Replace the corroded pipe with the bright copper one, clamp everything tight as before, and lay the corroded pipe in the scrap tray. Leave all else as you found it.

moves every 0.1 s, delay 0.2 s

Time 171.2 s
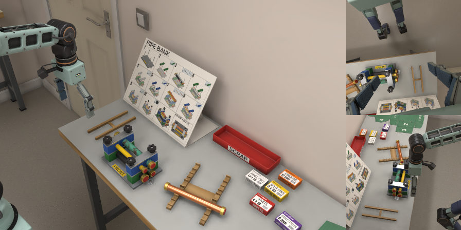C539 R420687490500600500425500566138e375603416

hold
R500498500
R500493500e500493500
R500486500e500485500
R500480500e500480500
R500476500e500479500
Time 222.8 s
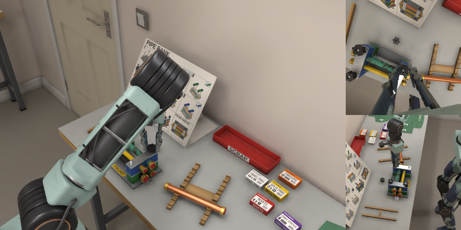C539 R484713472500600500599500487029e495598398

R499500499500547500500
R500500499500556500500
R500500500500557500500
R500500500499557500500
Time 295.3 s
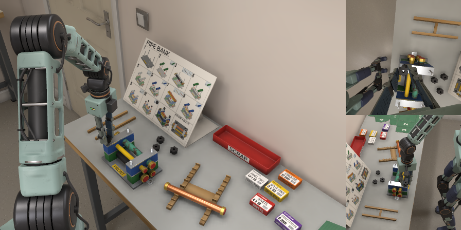C539 R444713483500600500533500594029e433586417

R500500500500444501500
R500500500500445501500
R500500500500444501500
R500500500500444500500
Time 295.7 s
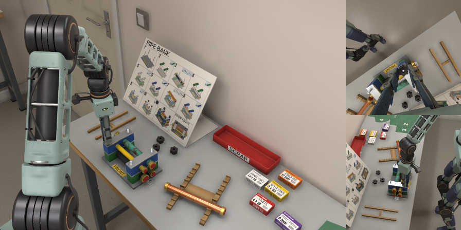C539 R444713483500600500462500592029e440585417

R500500500500444500500
R500501500500444501500
R500501500500443501500
R500500500500443501500
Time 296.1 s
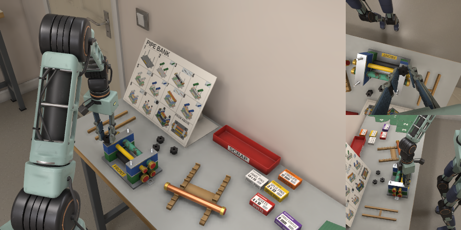C539 R444713483501600500405500532029e447585417

R500501500500445501500e522505499
R500501500500445501500
R500501500500445501500
R500500500500444501500
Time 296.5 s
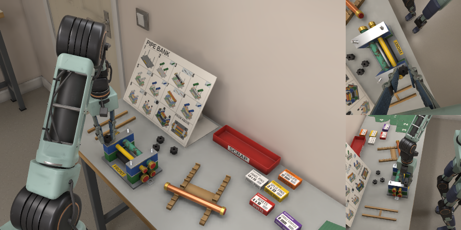C539 R444713483501600500419500441029e455587416

R500500500500445501500
R500500500500444501500
R500500500500445501500
R500500500500444500500
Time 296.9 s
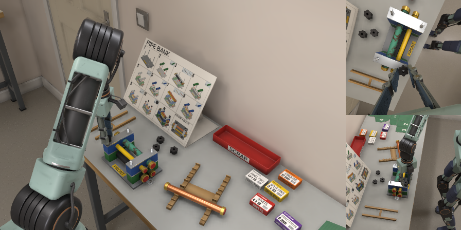C539 R444713483500600500491500400029e463589416

R500500500500445500500
R500499500500444500500
R500499500500445501500
R500498500500443501500
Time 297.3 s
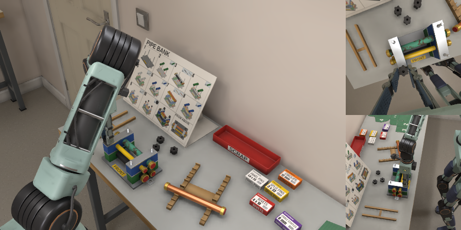C539 R444713483500600500568500427029e471593416

R500498500500443500500
R500497500500448500500
R500497500500469501500
hold
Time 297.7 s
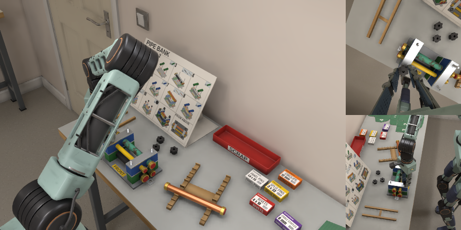C539 R444713483500600500600500503029e479598416

R500501500500498500500
hold
hold
R500488500500508500500
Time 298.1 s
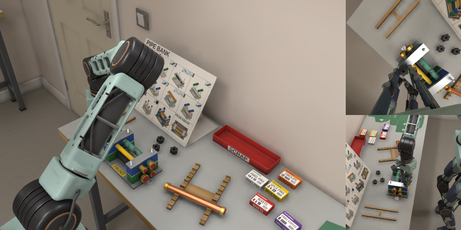C539 R444712483500600500597500522029e482600416

R503476502500518500500
R510477509500533500500
R517485517499546500500
R523493524499552500500e492501508
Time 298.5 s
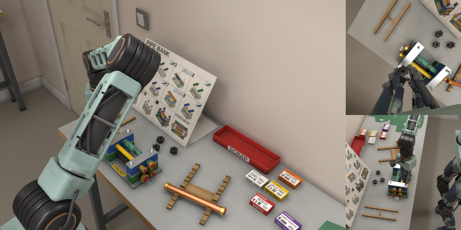C539 R445705484500600500600500503029e481597414

R527498527500552499500e494506512
R529500528500552499500
R529500529501552499500
R529501529500553499500
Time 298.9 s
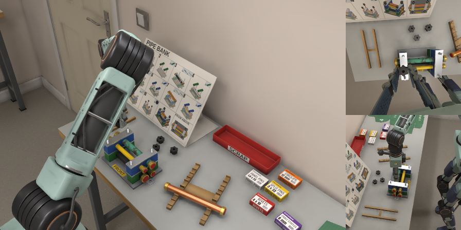C539 R456703494500600499573500432029e477597416

R528502528500553499500
R525506524500552499500
R521512520501552499500
R513522513501553499500
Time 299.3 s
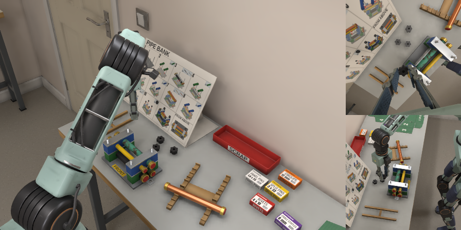C539 R468703507500600499502499400029e474603424

R507531507500552499500
R503537503500552499500
R500540501501553500500
R499540500501553500500
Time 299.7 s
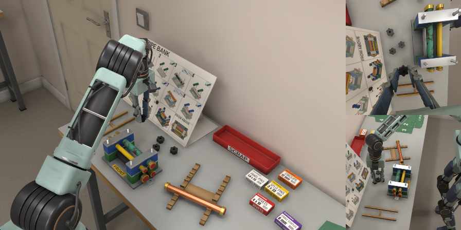C539 R474712512500600499437500423029e470609431

R500539499500550500500
R500534500500537500500
R500526500500521500500
R500514499500510500500
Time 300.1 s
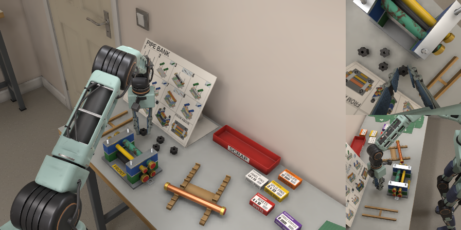C539 R474732512500600500400500497029e466615437

hold
hold
hold
R500500500500500500514
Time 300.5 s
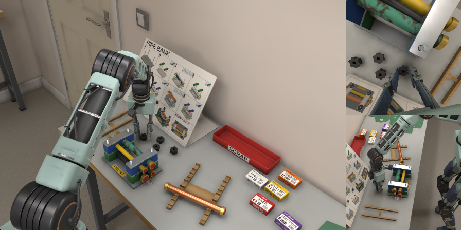C539 R474737512500600500401500511029e465619439

hold
hold
hold
R500498500
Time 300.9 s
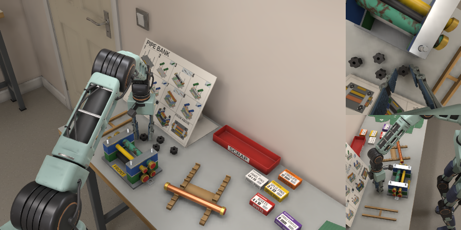C539 R474737512500600500401500511043e465619439

R500484500500502500500
R500468500500505500500e500483491
R500456500500510500500
R500451500499514500500
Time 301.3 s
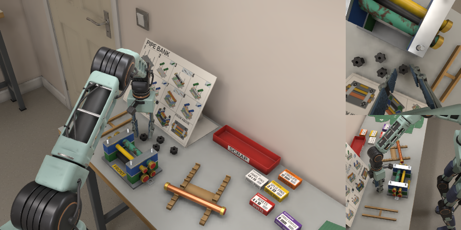C539 R474732512500600500401500513043e465617438

R496450497499518500500
R491454492500519500500
R480469480500519500500
R470486469499519500500
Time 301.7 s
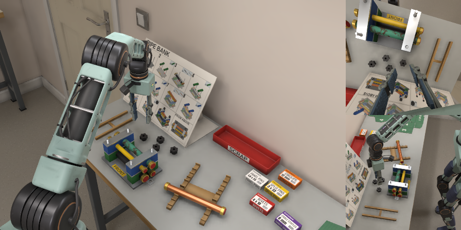C539 R472711511500600500407500535043e462606432

R465496464499518500500
R465502465499518500500
R471515471499518500500
R479528479499517500500
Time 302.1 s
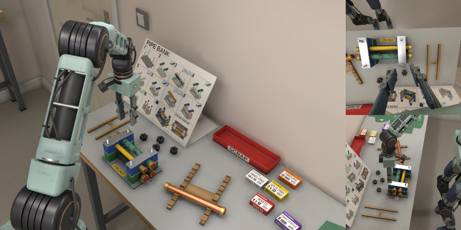C539 R459705498500600501420500560043e454592423

R489531490499510500500
R497527497
R500515500
hold
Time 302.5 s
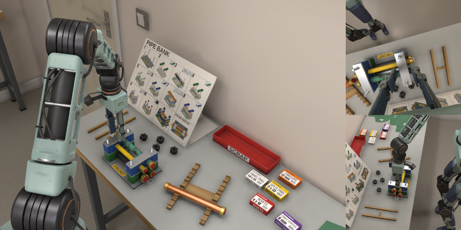C539 R452714490500600500433500575043e448590422

hold
R500500500
hold
R500500500500500500460
R500500500500500500460
R500500500500500500460
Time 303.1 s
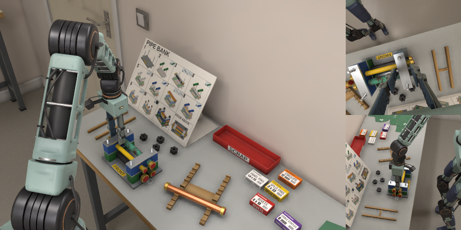C539 R452718490500600500433500575043e449592423

R500500500500500500464
hold
hold
R500494500
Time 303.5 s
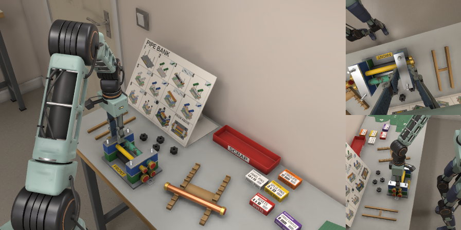C539 R452718490500600500433500575029e449592423

R500484500
R500476500
R500471500
R502473509
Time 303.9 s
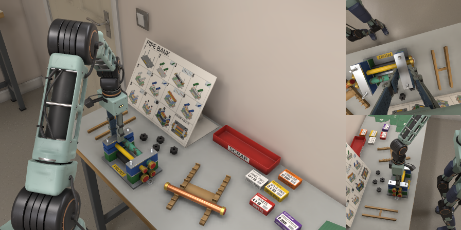C539 R452715490500600500433500575029e448590422

R505478526
R507487541
R509495550
R510504552
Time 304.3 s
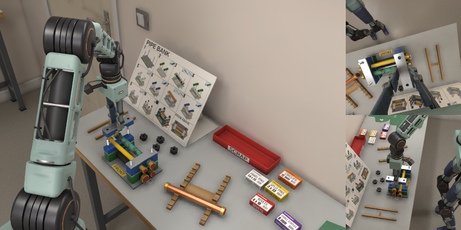C539 R453705493500600500433500575029e448589420

R509514548
R507527536
R504541519
R502550506
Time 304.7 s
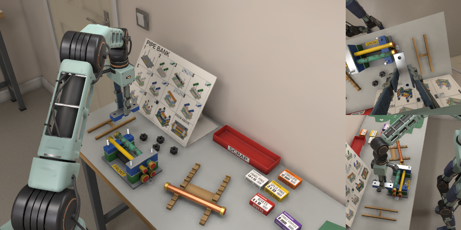C539 R456704514500600498433501574029e450605435

R500550501
R500544499
R500534500
R500521500
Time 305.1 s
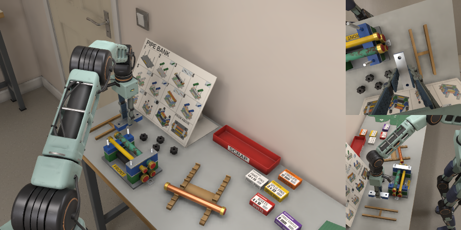C539 R458725521500600499433501574029e451618443

hold
R500501500
hold
hold
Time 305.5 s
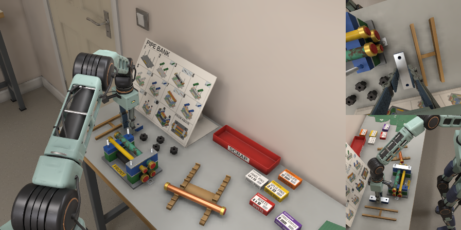C539 R458735521500600500433500574029e451624445

R500501500500500500514
R500497500
R500483500
R500467500
R500454499
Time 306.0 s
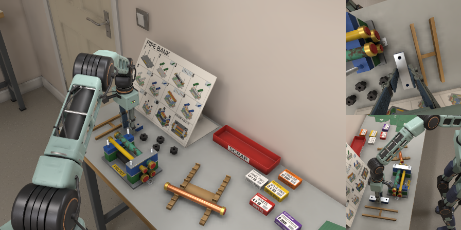C539 R458735521500600499433501574037e451624445

R500449498
R503450491
R506456481e506466477
R511474465
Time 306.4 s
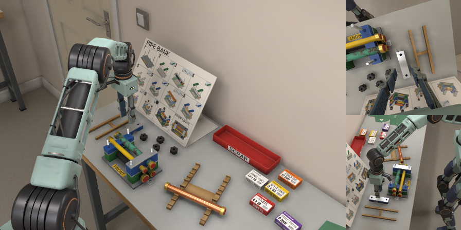C539 R458717521500600500433500574043e450614440

R515490453
R516498448
R516499448
R516500448
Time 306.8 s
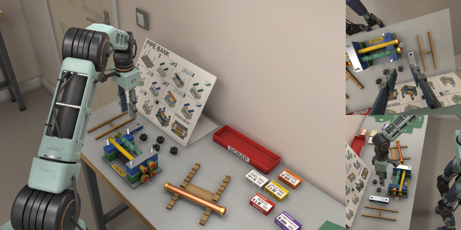C539 R462705507500600500433500574043e453597428

R516500447
R516500447
R516503450
R513515457
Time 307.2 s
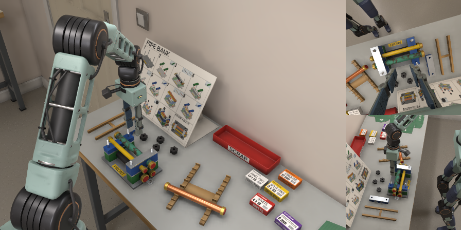C539 R469704484500600501433500575043e455584413

R510527468
R505531483
R501527495
R500516500500500500500
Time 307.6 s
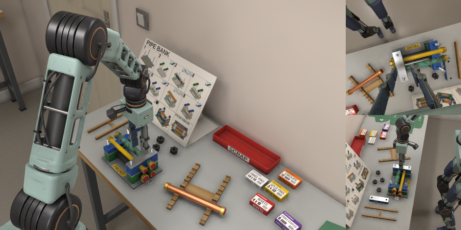C539 R475711465500600500433500575043e457580405

hold
R500500500
hold
hold
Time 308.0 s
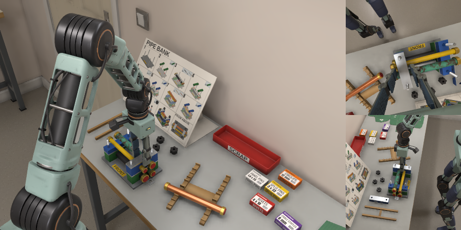C539 R476718464500600500433500575043e459582408

hold
R500500500500500500460
R500500500500500500460
R500500500500500500460
R500500500500500500463
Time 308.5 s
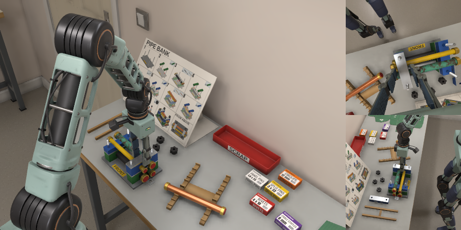C539 R475718464500600500433500575043e459582408

hold
hold
R500494500
R500484500
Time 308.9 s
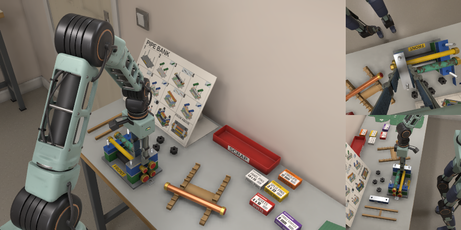C539 R475718464500600500433500575029e459582408

R500475500
R500470500
R510472504
R528479510
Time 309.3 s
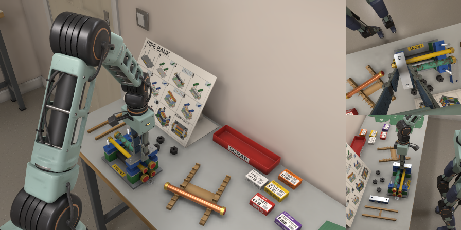C539 R475712464500600500433500575029e457580405

R543488515
R550495518
R551503518
R550511518
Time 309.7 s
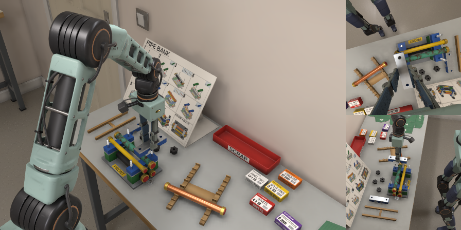C539 R486703468500600500433500575029e460580403

R538524513
R520541507
R506551502
R500552501
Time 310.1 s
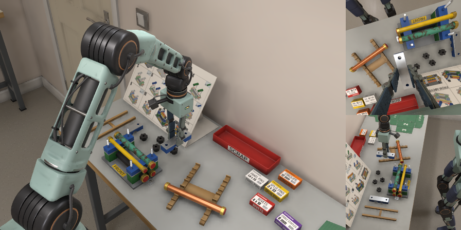C539 R507708475499600499433500575029e471589411

R498546500
R498535499
R499521499
R500509500
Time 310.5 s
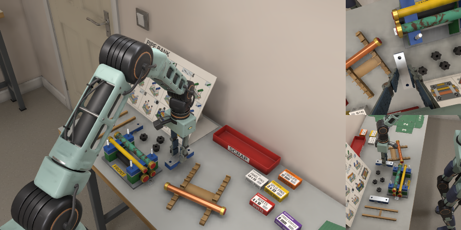C539 R508728475500600499433500575029e477600420

hold
hold
R499501500500500500510
hold
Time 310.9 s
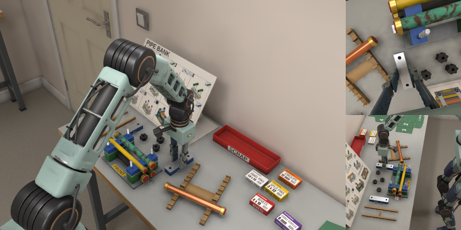C539 R508735475500600500433500575029e478603422

hold
hold
R501491500
R501476500500499501500
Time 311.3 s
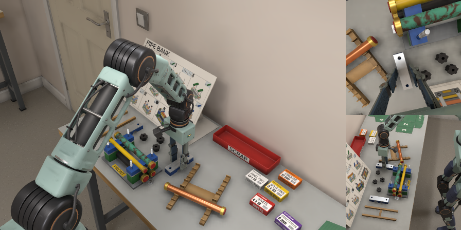C539 R508736475500600500433500574039e478603422

R500462500499496502500
R500454500498492502500
R497450501497488503500
R493450501496484505500
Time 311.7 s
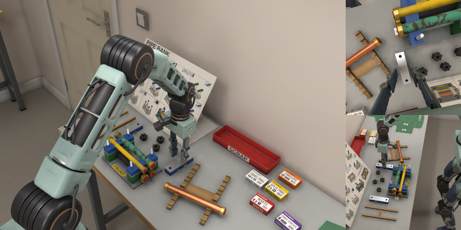C539 R508726475499600499431500573039e477598418

R483460504496475509500
R467475509495463515500
R457489512495456519500
R452497514496453522500
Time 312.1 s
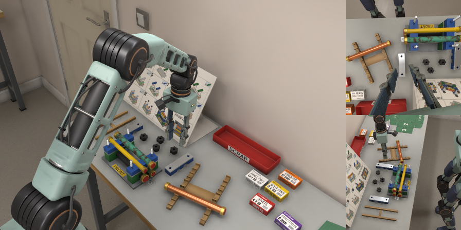C539 R504706476492599494415497552039e475593413

R451502514499453524500
R452505513502455526500
R460516510503460525500
R475533506504470521500
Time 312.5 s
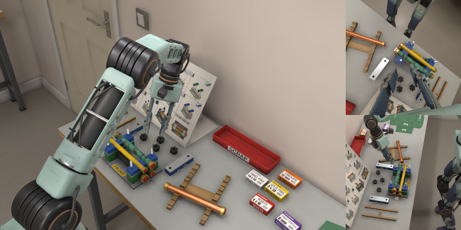C539 R485703482473593476406469489039e480604421

R487540501503481515500
R491536496502490508500
R491526494501497503500
R492518493
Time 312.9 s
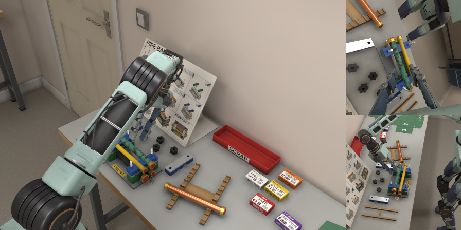C539 R473712485460584464432447449039e484622431

R496510495501500500500
R498504498
hold
hold
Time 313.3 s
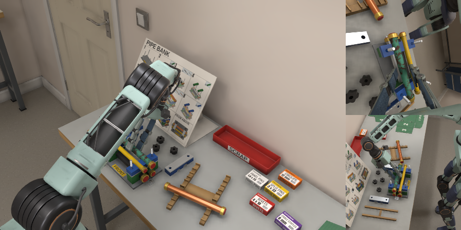C539 R469723482458583463438444445039e486625431

hold
R501501500
R502501501
hold
hold
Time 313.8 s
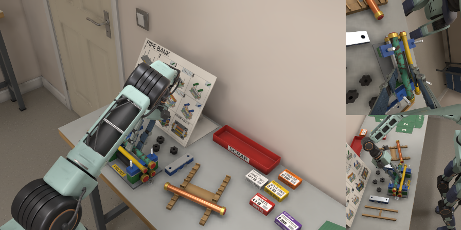C539 R469724482458583463438444445039e486625431

hold
R500500500500500500460
hold
hold
hold
